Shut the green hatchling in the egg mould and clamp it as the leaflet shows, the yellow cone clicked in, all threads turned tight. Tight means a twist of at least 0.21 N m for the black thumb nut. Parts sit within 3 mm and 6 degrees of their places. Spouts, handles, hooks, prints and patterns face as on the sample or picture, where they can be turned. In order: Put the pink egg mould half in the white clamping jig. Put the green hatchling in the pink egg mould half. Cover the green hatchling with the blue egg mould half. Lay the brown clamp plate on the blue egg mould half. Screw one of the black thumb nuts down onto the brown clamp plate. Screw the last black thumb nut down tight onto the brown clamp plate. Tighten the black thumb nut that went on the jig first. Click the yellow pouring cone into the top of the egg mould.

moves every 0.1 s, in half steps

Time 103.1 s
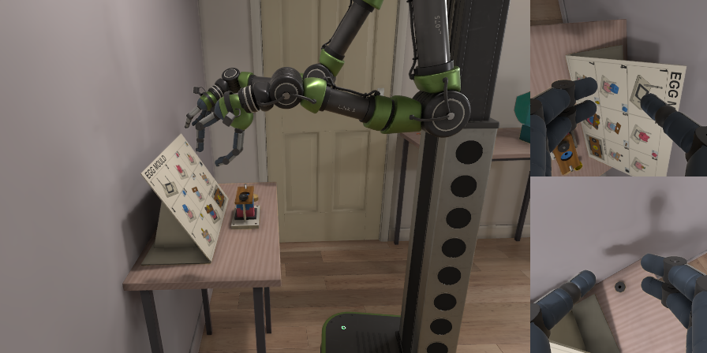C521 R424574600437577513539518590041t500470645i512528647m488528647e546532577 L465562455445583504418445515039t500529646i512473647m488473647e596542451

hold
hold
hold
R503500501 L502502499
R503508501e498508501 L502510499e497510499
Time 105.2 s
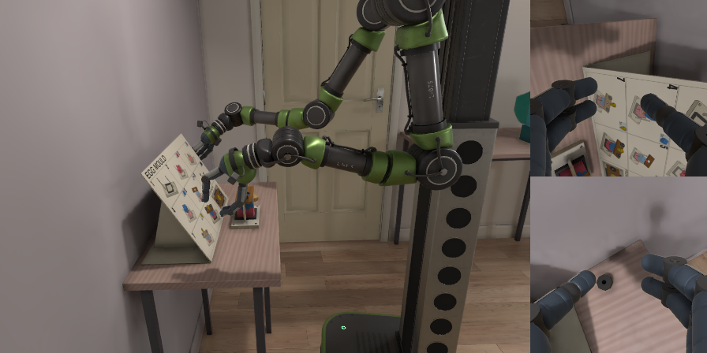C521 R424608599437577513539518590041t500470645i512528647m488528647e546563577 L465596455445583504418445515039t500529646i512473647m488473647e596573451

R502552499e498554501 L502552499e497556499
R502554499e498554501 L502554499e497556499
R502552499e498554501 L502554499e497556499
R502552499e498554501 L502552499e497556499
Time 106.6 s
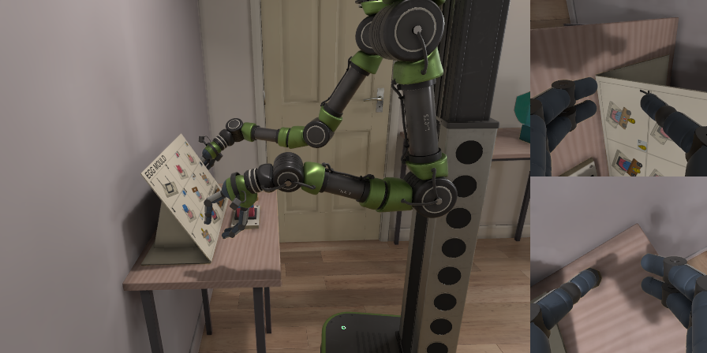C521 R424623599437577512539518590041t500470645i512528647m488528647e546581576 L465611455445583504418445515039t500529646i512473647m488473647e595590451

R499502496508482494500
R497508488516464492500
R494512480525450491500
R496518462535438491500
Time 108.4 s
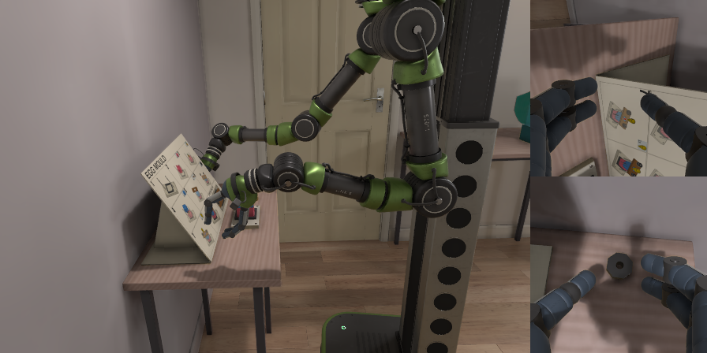C521 R419632587436577506489483598041t500470645i512528647m488528647e535574576 L465611455445583504418445515039t500529646i512473647m488473647e596590451

R475530502
R478528503
R482522502t500504500i500495500m500496500
Rt500511500i500490500m500495500
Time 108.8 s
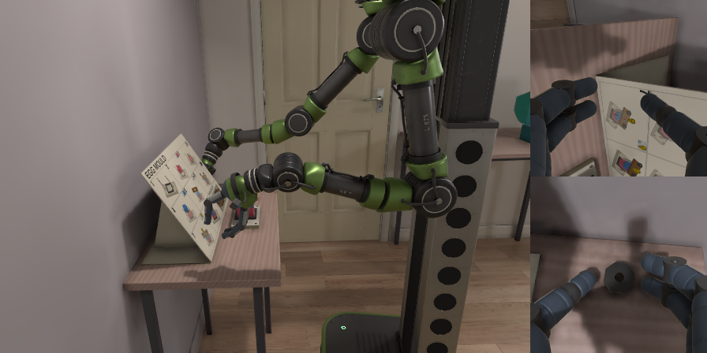C521 R415637588436577506489483598039t500471645i512527647m488527647e529569577 L465611455445583504418445515039t500529646i512473647m488473647e596590451

Ri500495500m500495500
R500500500t500505500i500494500m500495500
Rt500502500m500495500
Rt500502499i500498499m500498499
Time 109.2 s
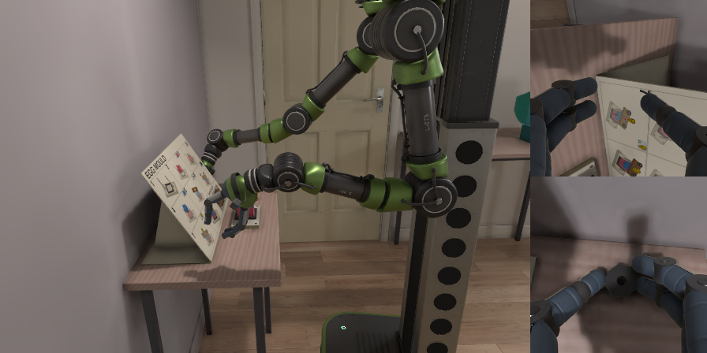C521 R414638588436577506489483598024t500480645i512519647m488522647e528568578 L465611455445583504418445515039t500529646i512473647m488473647e596590451

R502498499t500508497i500495498m500495498
Rt500513495i500492497m500491497
Rt500514495i500491497m500489496
Rt500511496i500493498m500487496
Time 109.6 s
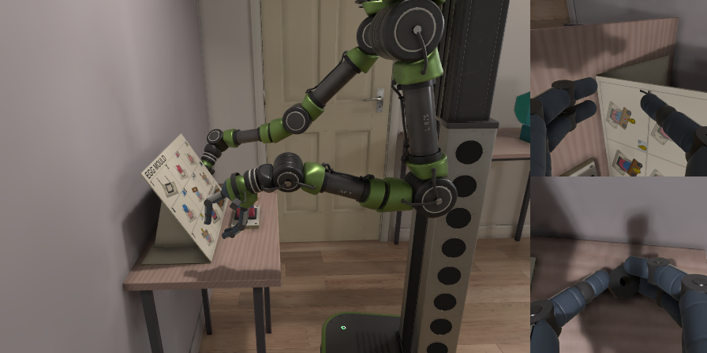C521 R414638588436577506489483598016t500485643i512512644m488523647e527568578 L465611455445583504418445515039t500529646i512473647m488473647e596590451

Rm500484495
R502496499t500509497m500483495 L502496499
R502488499t500508497i500498499m500484495e500490500 L502488499e497492499
R502476499m500486496e500478500 L502476499e497478499
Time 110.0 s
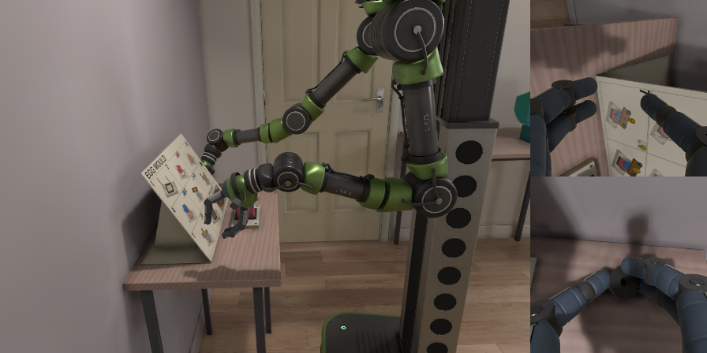C521 R414638588436577506489483598015t500485644i512511644m488523647e528568578 L465610455445583504418445515039t500529646i512473647m488473647e595590451

R503462498t500507498i500499500m500488497e500462500 L502464499e498462501
R504448499t500506498e500452500 L502450499e497452499
R503436501t500506499i500500499e502448499 L504438499e497446499
R503434501t500505499i500501500m500489497e502448499 L503436501e496446501
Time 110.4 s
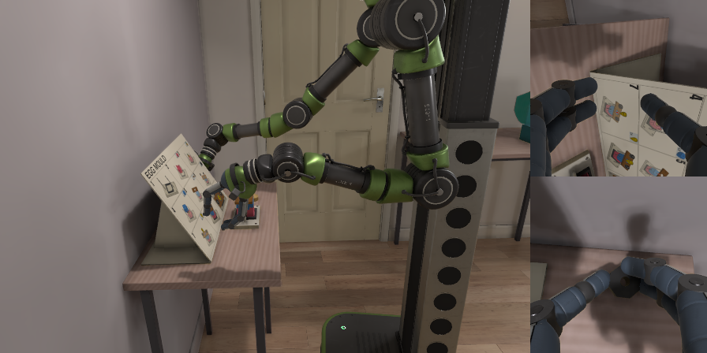C521 R414631588436577506489483598016t500484644i512511644m488523647e528562578 L465603455445583504418445515039t500529646i512473647m488473647e595584451

R502436499m500490497e500446500 L503438501e496446501
R502442499t500505498e500444500 L502442499e496446501
R502442499t500504499m500491498e498444501 L502442499e497446499
R502444499i500501501e498444501 L502446499e497446499
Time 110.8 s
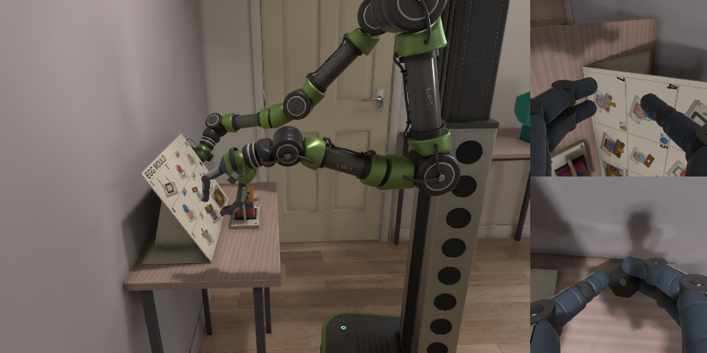C521 R414621588436577506489483598016t500484645i512512644m488523647e528553577 L465594455445583504418445515039t500529646i512473647m488473647e595575451

R502442499t500503499i500502501m500492498e498444501 L502444499e497446499
R502444499t500502499e498444501 L502446499e497446499
R502446499i500502500m500493498e498444501 L502446499e497446499
R503446501t500502499e498444501 L502446499e497446499
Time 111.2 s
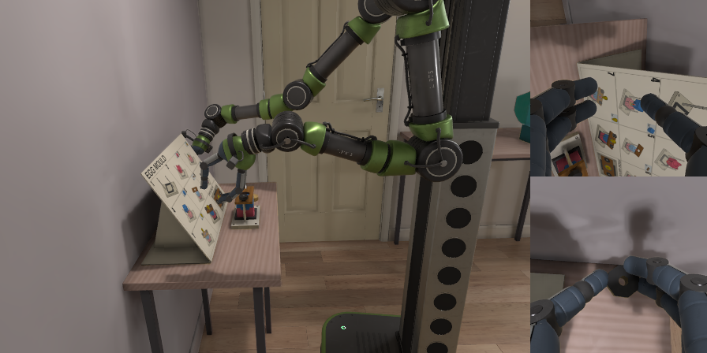C521 R414612587436577506489483598018t500483645i512514645m488522647e528545577 L465585455445583504418445515039t500529646i512473647m488473647e595567451

R503444501i500502500m500493498e498444501 L502444499e497446499
R503444501t500504499i500499500m500492498e498442501 L502446499e497446499
R502446499t500507498i500498499m500490497e497442499 L502446499e497446499
R502444499t500509497i500496499m500489497e498444501 L503446501e497446499
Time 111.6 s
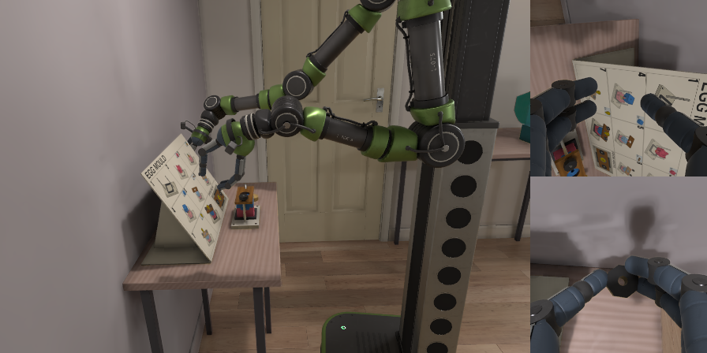C521 R414604588436577506489483598018t500483645i512514645m488522647e528536578 L465576455445583504418445515039t500529646i512473647m488473647e595558451

R502444499e497444499 L503446501e497446499
R502442499t500507498e498444501 L503444501e497446499
R502446499t500506498i500500501m500491497e498444501 L502446499e497446499
R502446499t500504499i500501501m500492498e498444501 L502446499e497446499
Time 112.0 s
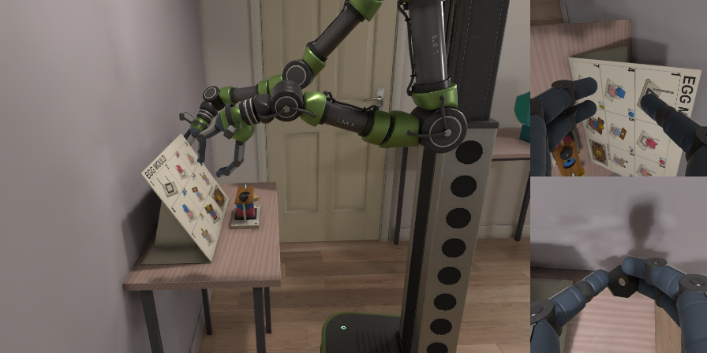C521 R414595588436577506489483598017t500483645i512511644m488522647e528527577 L465568455445583504418445515039t500529646i512473647m488473647e595549451

R503452501t500503500i500502501m500493498e496442501 L502452499e498446501
R503460501t500502500i500503500m500494498e494442502 L502462499e500448500
R503474501t500501500i500504501e494458502 L502476499e500462500
Rm500495499e496474501
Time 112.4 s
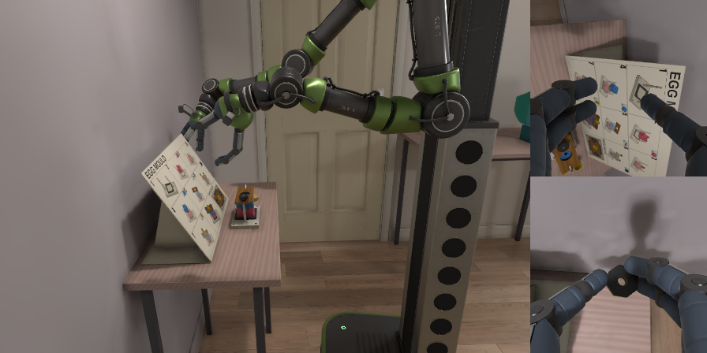C521 R414589588436577507489483598019t500482646i512514645m488522647e528519578 L465561455445583504418445515039t500529646i512473647m488473647e595541451

Ri500503501m500496499
hold
hold
R516496499498492501500
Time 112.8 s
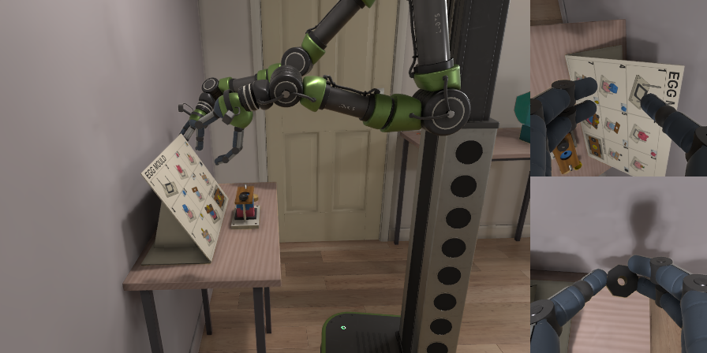C521 R414588588436577506489483598021t500482646i512517646m488522647e528518578 L465561455445583504418445515039t500529646i512473647m488473647e595541451

R536496500498482501500t500503499i500499500m500495499 L504498499
R565498497498466501500
R592500490497454499500
R617506470497446499500
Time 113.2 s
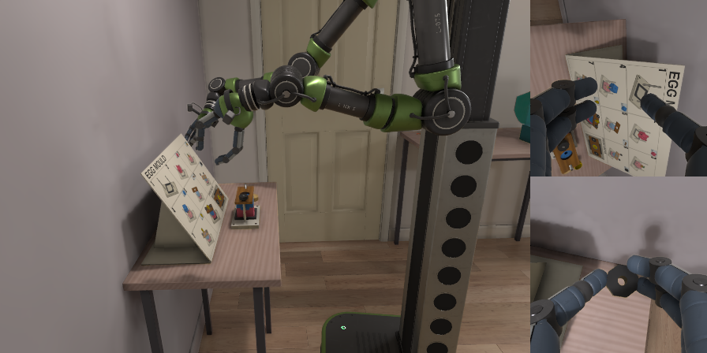C521 R424588587436577494472484595020t500482646i512516646m488522647e533522579 L465561455445583504418445515039t500529646i512473647m488473647e596541451

R635512451497444499500t500502499m500496499
R643520426500450500500i500501500
R642524410500458500500
R636528393503468501500t500503499i500500499m500495499
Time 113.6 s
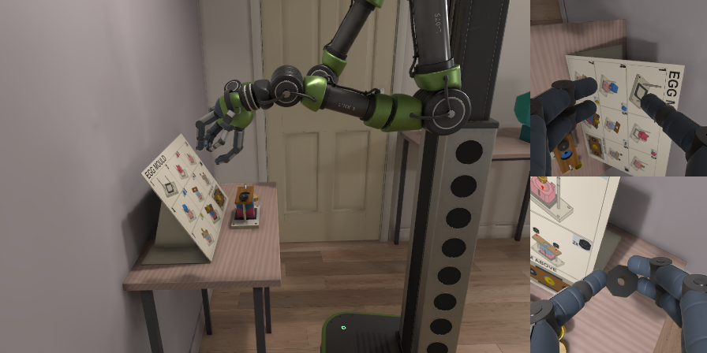C521 R446592575440577477448484584021t500482645i512517646m488522647e549533575 L465561455445583504418445515039t500529646i512473647m488473647e596541451

R627530384503476501500t500505498i500498499m500494498
R619534375503482501500t500506498i500497499m500492498
R612538373t500507497i500496499m500491497
R602542372500492500500t500508497m500490497
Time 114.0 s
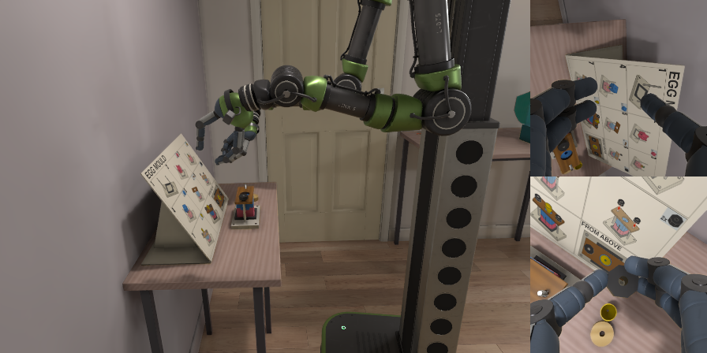C521 R465597556442577473440483578018t500483645i512513645m488522647e568541565 L465561455445583504418445515039t500529646i512473647m488473647e596541451

R592544379t500507498
R574544398
R557544419
R536542450t500506498m500492497
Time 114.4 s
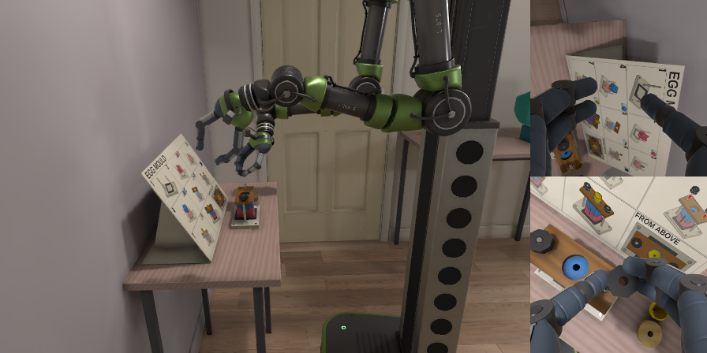C521 R477605539443577472439483577017t500483645i512512645m488522647e582543560 L465561455445583504418445515039t500529646i512473647m488473647e595541451

R520538472t500505499i500501501m500492498
R509526489t500504499m500493498
hold
Rt500503499i500502500
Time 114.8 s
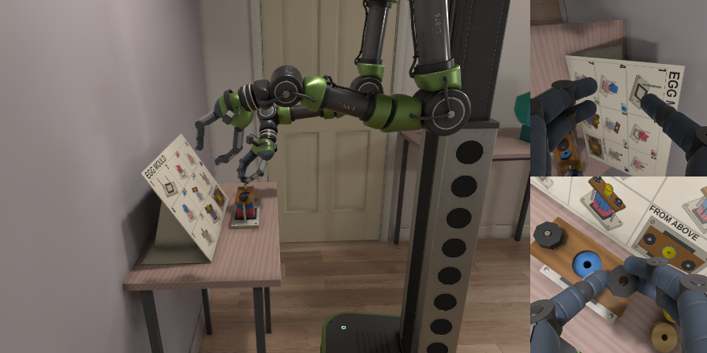C521 R478609537443577472439483577018t500483645i512513645m488522647e583543560 L465561455445583504418445515039t500529646i512473647m488473647e595541451

Rt500502499m500494498
Rt500501500i500502501m500495499
Rt500502499i500501500m500494498
Rt500506498i500498499m500492498
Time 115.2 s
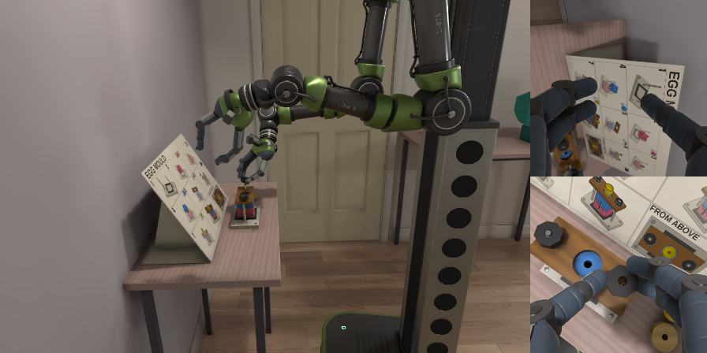C521 R478609537443577472439483577020t500482645i512515646m488522646e583543560 L465561455445583504418445515039t500529646i512473647m488473647e595541451

Ri500498499
R501498502t500507498i500498499m500491498
hold
R501498502m500490497
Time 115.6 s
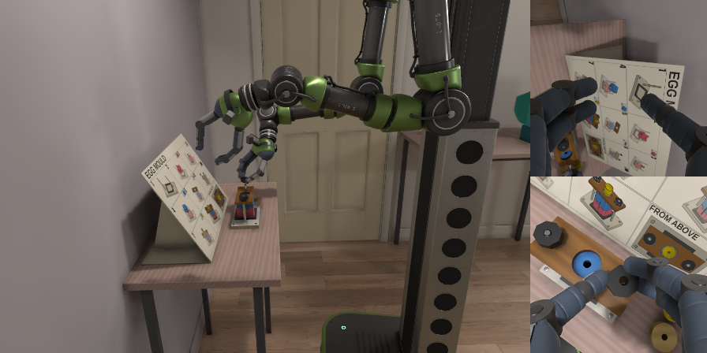C521 R478609537443577472439483577017t500483645i512513645m488522647e583543560 L465561455445583504418445515039t500529646i512473647m488473647e595541451

Rt500505498m500491497
Rt500504499m500492498
Ri500501501
Rm500491498
R502500503t500504499m500492498
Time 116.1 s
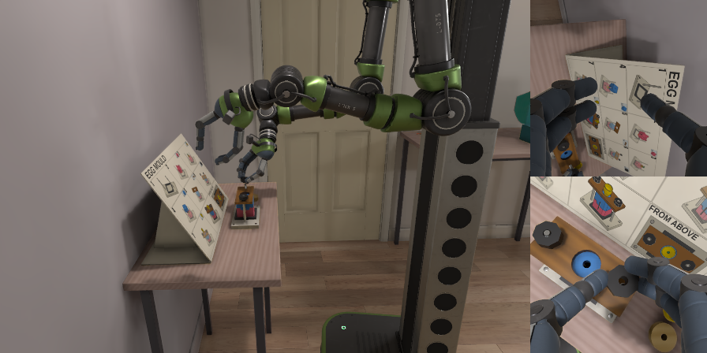C521 R478609537443577472439483577018t500483645i512514645m488522647e583543560 L465561455445583504418445515039t500529646i512473647m488473647e595541451

R503500508t500503499m500493498
R503502508t500502499i500501500m500494498
R503500505i500502500m500495498
Rt500502500m500495499
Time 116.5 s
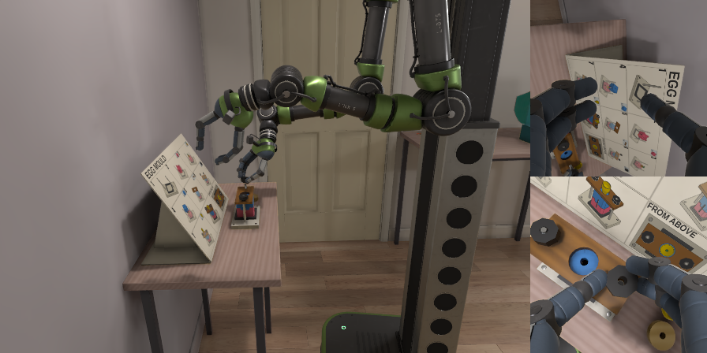C521 R478609538443577472439483577020t500482645i512515645m488522647e583543560 L465561455445583504418445515039t500529646i512473647m488473647e595541451

Rt500504499i500499500m500494498
Rt500507498i500497500m500491498
Ri500497499
R503500501499498498500t500506498m500492498
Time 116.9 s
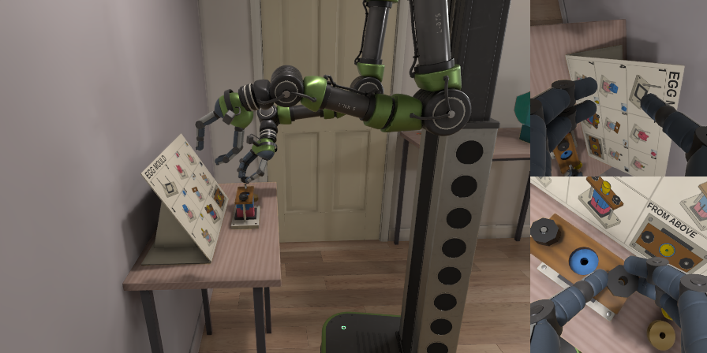C521 R478609538443577472439483577018t500483645i512513645m488522647e583543560 L465561455445583504418445515039t500529646i512473647m488473647e595541451

R501502502497498499500t500504499i500501500m500493498
R501504504496498498500t500502500i500503501m500494499
R499506503t500501500m500495499
R501508502i500503501
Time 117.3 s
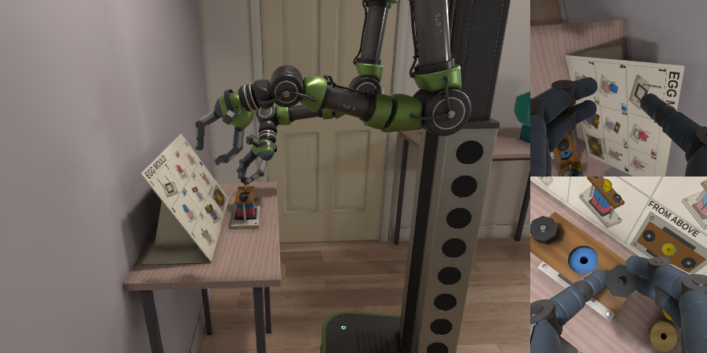C521 R478610539444577470438485577020t500482646i512515646m488522647e582543560 L465561455445583504418445515039t500529646i512473647m488473647e595541451

R503510501m500496499
R503512501t500501499m500497499
R501514502
R500516500i500501500
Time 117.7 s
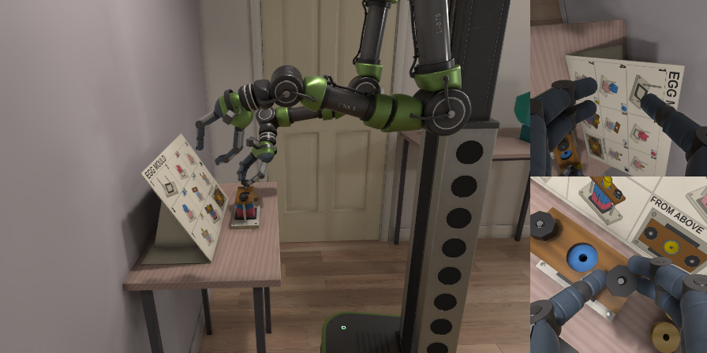C521 R478612539444577470438485577021t500481645i512517646m488522647e581543560 L465561455445583504418445515039t500529646i512473647m488473647e595541451

R500512500t500504499i500499500m500495499
Rt500507498i500497499m500493498
Rt500509497i500495498m500491497
Ri500496499m500492498
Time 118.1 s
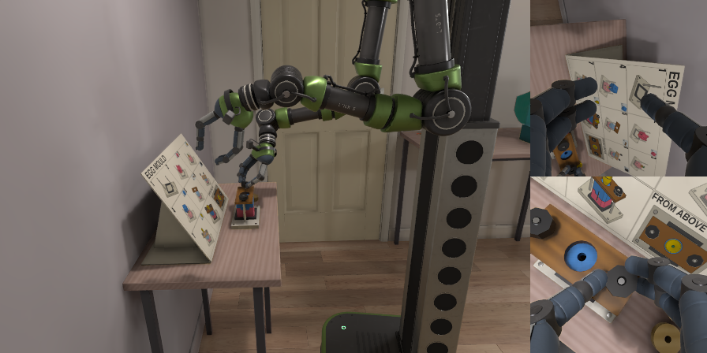C521 R478614539444577470438485577018t500482645i512513645m488521647e581543560 L465561455445583504418445515039t500529646i512473647m488473647e595541451

Rt500507498i500499500m500493498
Rt500506498m500494498
R503498501500498500500t500503499m500497499
Rt500500499m500499500
R501498502502498499500t500498500i500502500m500501500
R501498502502496496500t500497500i500503500m500503500
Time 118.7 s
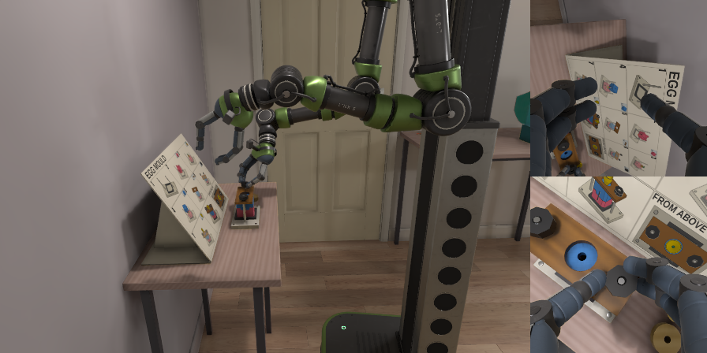C521 R478614539444577469437485576021t500480645i512513645m488522647e580543560 L465561455445583504418445515039t500529646i512473647m488473647e595541451

R500498500506492491500t500497500i500504500m500504500
R500498500511486483500t500494500i500508500m500505500
R500500500516480477500i500509501m500502500
R497498499520476472500
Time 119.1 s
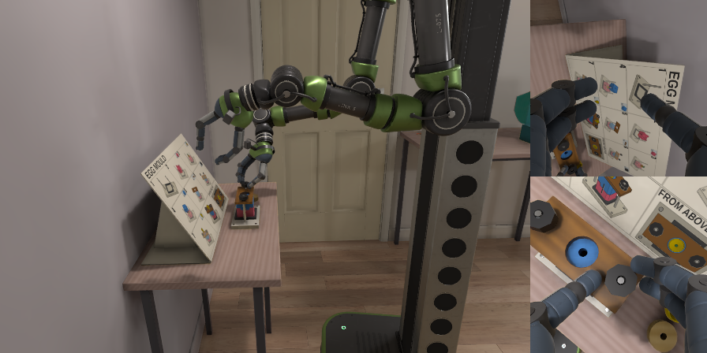C521 R478614539452582470432486571032t500475645i512521645m488526647e576542561 L465561455445583504418445515039t500529646i512473647m488473647e595541451

R497500499523474470500i500505501
R496498501525472469500
R497498499525472469500
R497498499528474470500
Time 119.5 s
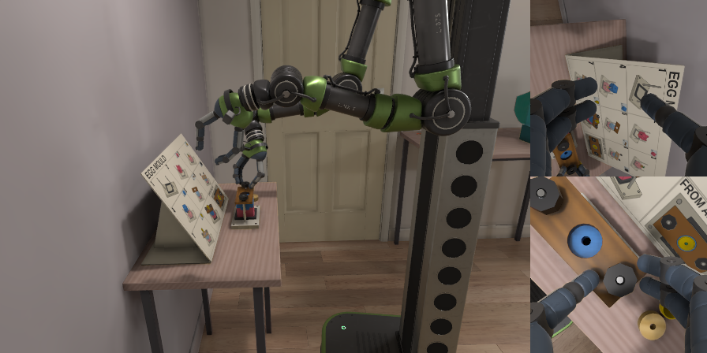C521 R478614539470592476420490559035t500473645i512525646m488526647e564540560 L465561455445583504418445515039t500529646i512473647m488473647e595541451

R497498499528474470500
R497498499531474470500
R497498499529476471500
R499498498527478475500
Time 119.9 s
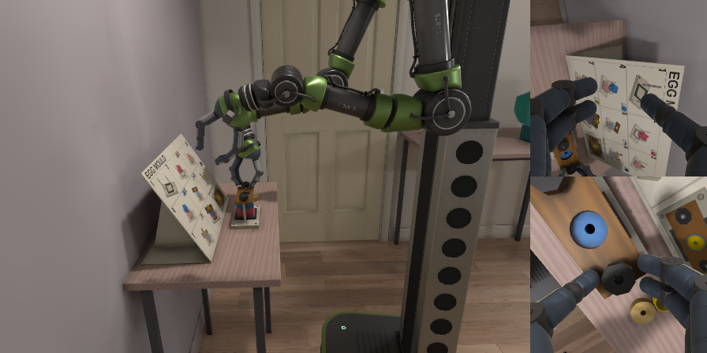C521 R477614539489599488411495545036t500473645i512525646m488526647e551535558 L465561455445583504418445515039t500529646i512473647m488473647e596541451

R499498498523482480500
R502498499517486486500
R500498500513492491500t500505500i500496500m500494500
L503498501
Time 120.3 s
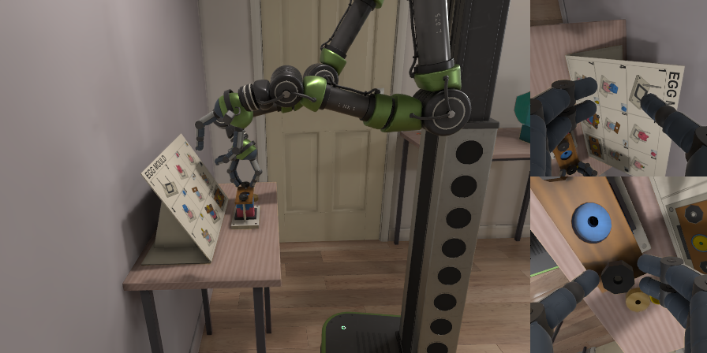C521 R477614539499600499407499537034t500474645i512525646m488525647e544531555 L465561455445583504418445515039t500529646i512473647m488473647e596541451

R503500501503500498500t500505500i500496500m500494500
Rt500505500i500496500m500495500
R501498502500528500500t500499500i500496501
R501498502500570500500t500503499i500499500m500498499
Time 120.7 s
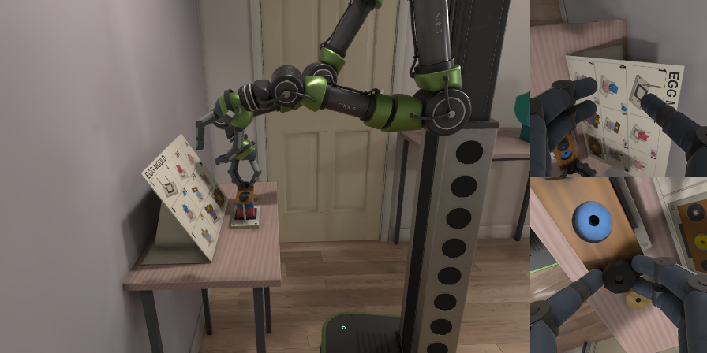C521 R477614539500600500408500539024t500478646i512520647m488519647e543531555 L465561455445583505418445515039t500529646i512473647m488473647e596541451

R501498502498612501500t500513495i500493497m500491496
R503500501498636501500t500523491i500486494m500485494
R501498502498646501500t500525488i500483493m500483493
R501496502498648501500t500526488i500483493m500483493
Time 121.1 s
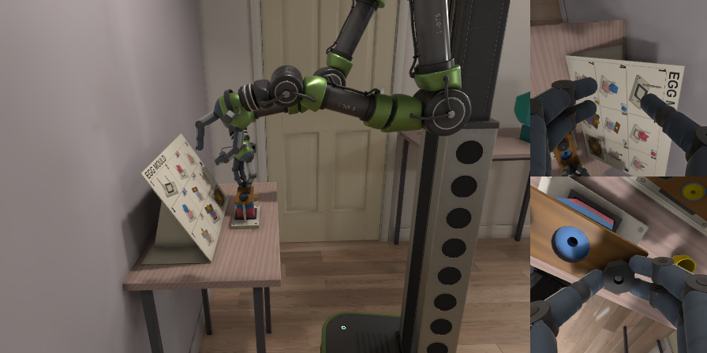C521 R477615539500600501451499587020t500480645i512518645m488516645e552536558 L465561455445583505418445515039t500529646i512473647m488473647e596541451

R501496502498650501500
R501496502498650501500m500483493
R501496502498650501500
R501496502499650503500
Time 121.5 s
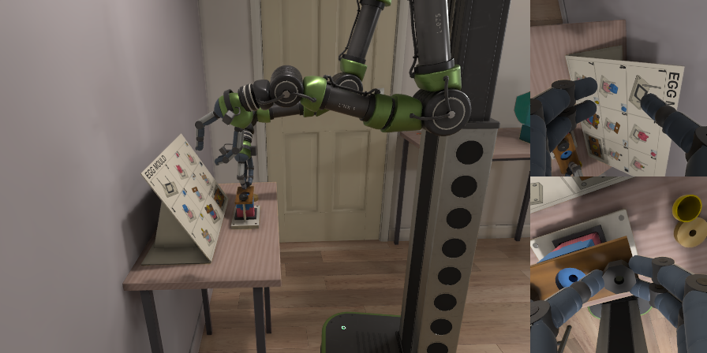C521 R477615539501600501531499595019t500481644i512518645m488516645e567541559 L465561454445583505418445515039t500529646i512473647m488473647e595541451

R501496502499644503500
R502496503501634504500
R502496503501620504500t500519492i500487495m500487495
R501496502501586504500t500507498i500496499m500495499
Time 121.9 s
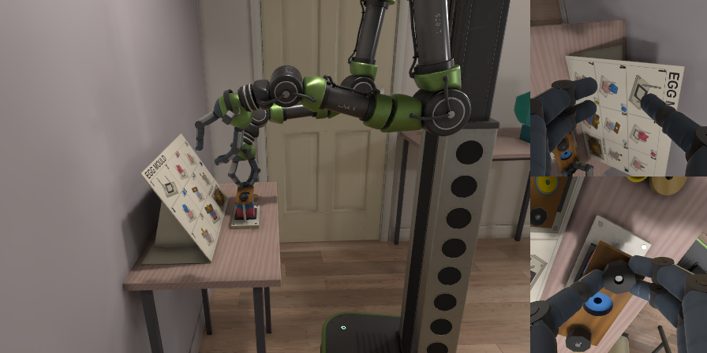C521 R477615539502600500588498547019t500480644i512518645m488515645e576543558 L465561454445583505418445515039t500529646i512473647m488473647e595541451

R501496502501544504500t500499500i500501500m500501500
R504496502499486503500t500498500i500502500m500502500
R502498503501436502500t500497500i500503500m500503500
R501498502501398502500t500497500i500504500m500504500
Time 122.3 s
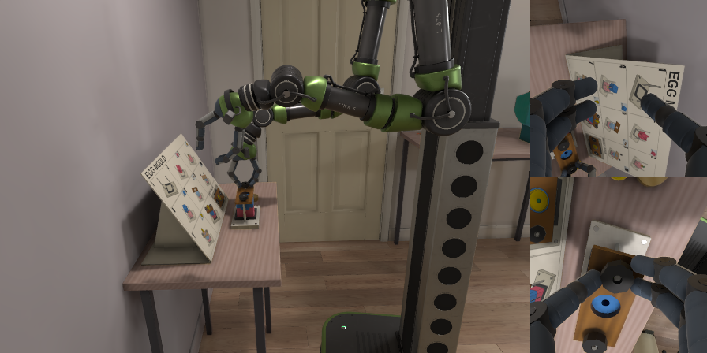C521 R478614540501600500591499541026t500476645i512520646m488518646e578543558 L465561455445583505418445515039t500529646i512473647m488473647e595541451

R500498500501374502500
R499498498498360501500
R499496498498352501500t500500499
R499496498498348501500
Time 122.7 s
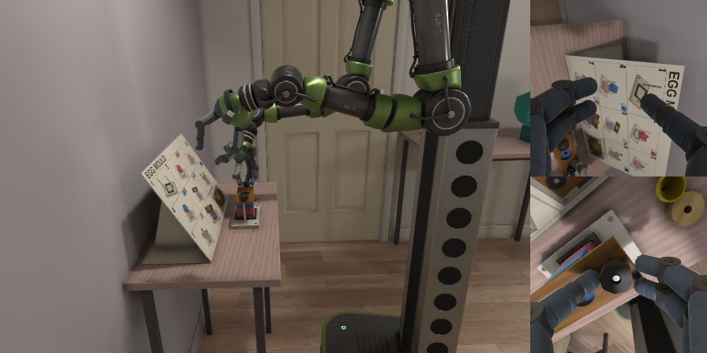C521 R478615540500600501541498591031t500475645i512523646m488521646e569541559 L465561455445583504418445515039t500529646i512473647m488473647e595541451

R499496498498348501500i500501500m500503500
R499498498497348499500t500499500i500502500m500504500
R500498500499348498500t500499501
R502498499499348498500
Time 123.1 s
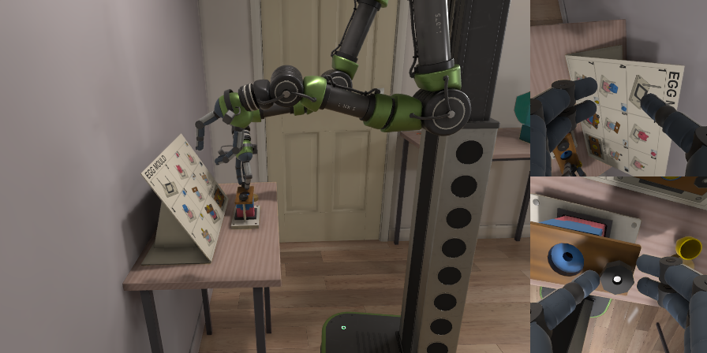C521 R477615540499600501460499591034t500474645i512525646m488524646e554537558 L465561455445583504418445515039t500529646i512473647m488473647e595541451

R502496499501348497500i500501501m500501501
R503496498501370497500
R503496498501414497500
hold
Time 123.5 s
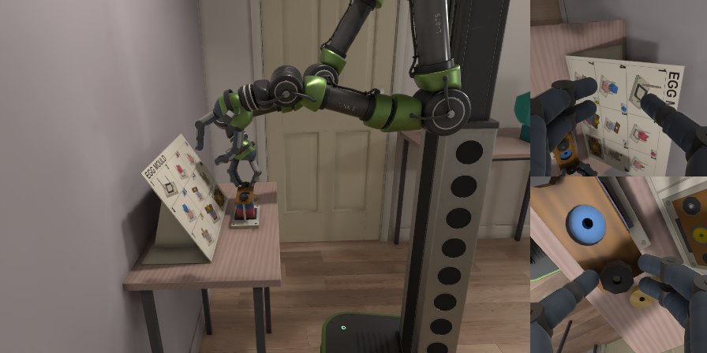C521 R477614539499600500409499541035t500473645i512526647m488526647e543531555 L465561455445583504418445515039t500529646i512473647m488473647e596541451

hold
hold
hold
Rt500503501i500496500m500496500
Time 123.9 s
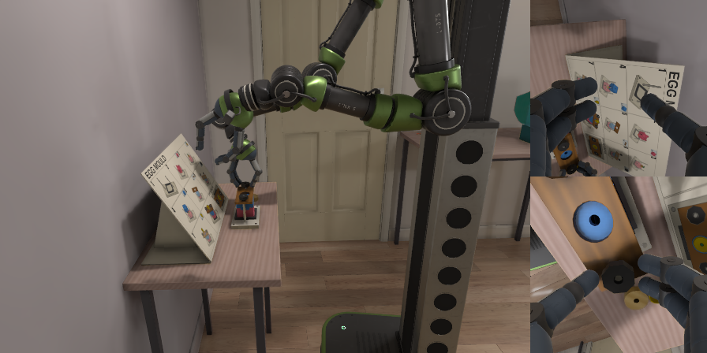C521 R477614539500600500406500535035t500473645i512526647m488525647e542531554 L465561455445583504418445515039t500529646i512473647m488473647e596541451

R501498502500502500500t500504501i500494500m500494500
Rt500505500
R503498501500510500500t500506500i500494500m500495500
R503500501500548500500t500508497i500494498m500494498
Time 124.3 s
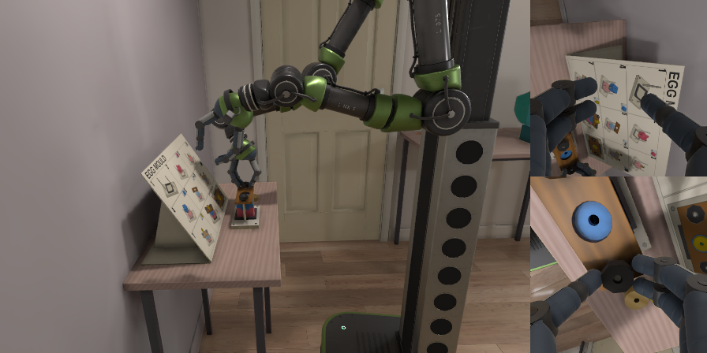C521 R477614539500600500407500536025t500478646i512520647m488520647e542531554 L465561455445583505418445515039t500529646i512473647m488473647e596541451

R501500502500592500500t500518492i500488495m500488495
R501498502498628501500
R501498502498644501500t500518493i500489496m500489496
R501496502498648501500t500523490i500485494m500485495
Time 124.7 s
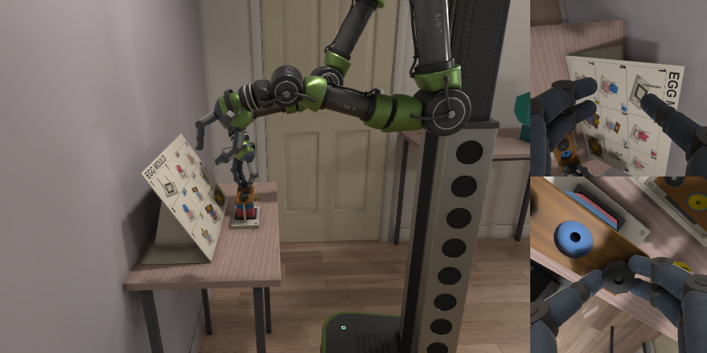C521 R477615539500600501441499581020t500480645i512517646m488516645e550535557 L465561455445583505418445515039t500529646i512473647m488473647e596541451

R501496502498650501500t500526488i500482493m500483493
R501496502498650501500
R501496502498652501500t500525488i500483493
R501496502498652501500t500524489m500485494
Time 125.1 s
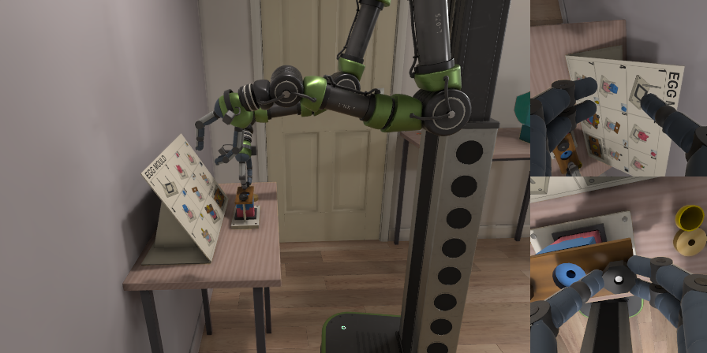C521 R477615539501600501519499598019t500480644i512516645m488516645e565540559 L465561454445583505418445515039t500529646i512473647m488473647e595541451

R501496502499650503500
R502496503499642503500i500484494
R504496502501632504500
R503494501499606506500t500512495i500492497m500492497
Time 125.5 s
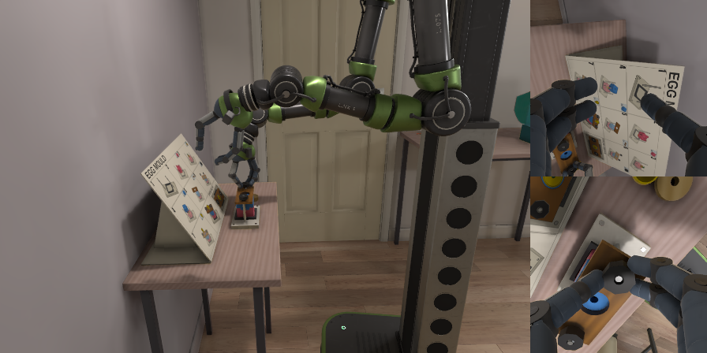C521 R477615539502600501584498555019t500480644i512516645m488516645e576542558 L465561454445583505418445515039t500529646i512473647m488473647e595541451

R501494502499568506500t500501500i500499500m500500501
R503494501501514504500t500499500i500501500m500501500
R501496502501460502500t500498500i500502500m500502500
R501498502501416502500t500497499i500504499m500503499
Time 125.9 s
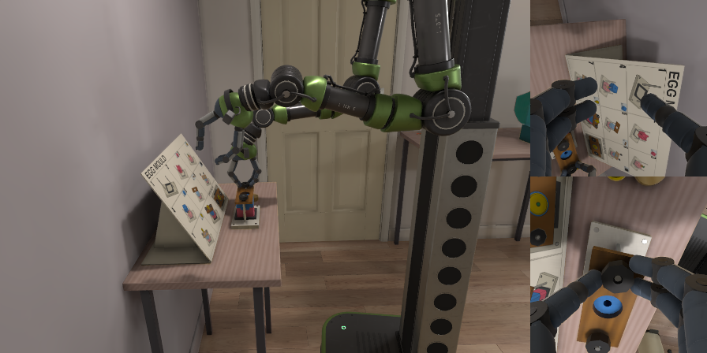C521 R478614540500600500593500536024t500477645i512518646m488518646e578543558 L465561455445583505418445515039t500529646i512473647m488473647e595541451

R501498502500386500500t500497500i500504500m500504500
R500498500498366501500t500498500i500503500
R499498498498354501500t500499500m500502500
R499498498498350501500
